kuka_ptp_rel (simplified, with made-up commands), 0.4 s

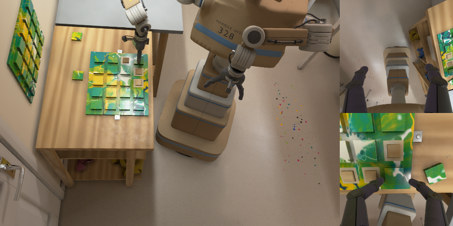R joints 90 95 -119 142 -70 -24 -64, 144 -429 50, 0 0 -100, -96 -29 0, 56, tips 0 -37 146, 0 36 146. L joints 131 -12 -108 81 -70 43 -86, 346 -3 295, 0 0 -100, 0 -100 0, 126, tips 0 75 146, 0 -74 147. Torso joints 525. Base. Camera 1048 -154 1328, -45 -2 -89, -31 94 14

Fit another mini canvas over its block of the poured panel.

R: PTP_REL {A1 -6.13, A2 17.78, A3 4.28, A4 1.48, A5 2.83, A6 0.20, A7 15.04}
R: GRIP(55.8)
L: PTP_REL {A1 0.14, A2 -0.01, A3 -0.04, A4 -0.14, A5 -0.05, A6 0.19, A7 -0.15}
SET_torso({t1 -1.0})
